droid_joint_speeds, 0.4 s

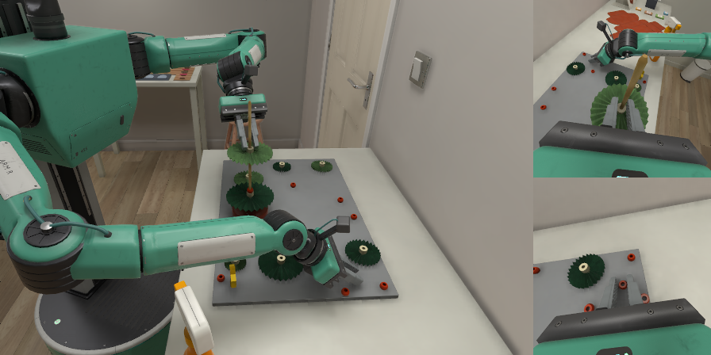R joints 74 28 -85 67 -122 35 26, 864 -141 30, 70 32 -64, 42 -91 0, 18. L joints 93 40 -87 119 -110 48 33, 572 2 219, 43 -63 -65, -82 -57 0, 16. Torso joints 545. Base. Camera 829 -668 591, -25 80 -55, 95 32 2

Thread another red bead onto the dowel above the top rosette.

[0.01, -0.01, -0.03, -0.01, 0.02, -0.02, 0.00, 0.86, -0.34, 0.00, -0.17, -0.01, -0.50, -0.20, 0.12, 0.86, 0.007, 0.000, 0.000, 0.000]
